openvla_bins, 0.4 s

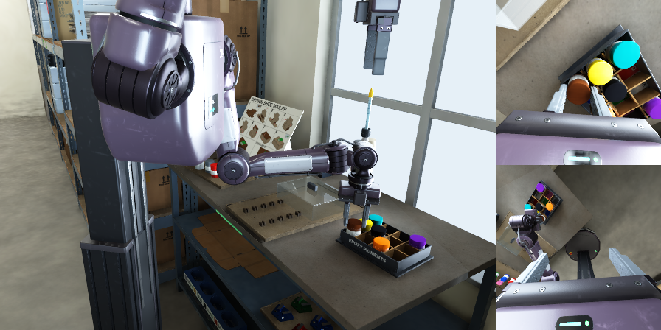R 242 -193 722, -2 94 35, -16 34 -93, 110. L 315 169 1104, -2 94 35, 98 8 -17, 41. Base. Camera 608, 1 -94 -35

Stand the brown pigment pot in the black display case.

128 128 128 128 128 128 255 128 138 132 128 128 128 129 128 128 128
